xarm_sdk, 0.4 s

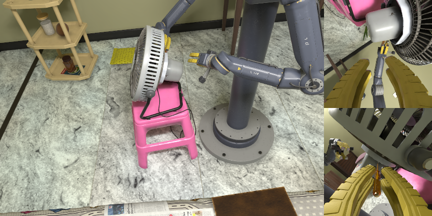R 477 -164 685, 0 100 -3, 72 -2 -69, 10. L 311 80 785, 44 -77 -47, 82 13 55, 35. Camera 423 1111 1589, 6 -67 -74, -100 2 -10
right.set_servo_cartesian([476.9, -164.5, 685.2, -92.4, -46.3, 2.0])
right.set_gripper_position(77)
left.set_servo_cartesian([311.5, 79.5, 784.7, 130.1, 43.7, 59.7])
left.set_gripper_position(268)

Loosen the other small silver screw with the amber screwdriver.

right.set_servo_cartesian([476.1, -170.5, 685.8, -92.0, -47.2, 1.6])
right.set_gripper_position(4)
left.set_servo_cartesian([311.3, 79.5, 784.8, 130.1, 43.7, 59.7])
left.set_gripper_position(261)
